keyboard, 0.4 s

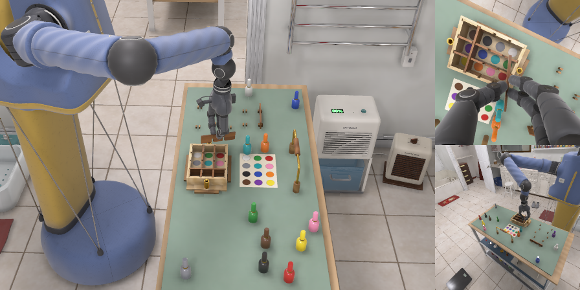R 2 1189 1438, -6 100 -1, -30 -1 95, 0, tips 0 -11 176, 15 11 177, -15 10 178. Base. Camera 1309, 0 66 75, 100 0 0

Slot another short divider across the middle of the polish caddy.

> a26 f4 s52 k1 e15 j1
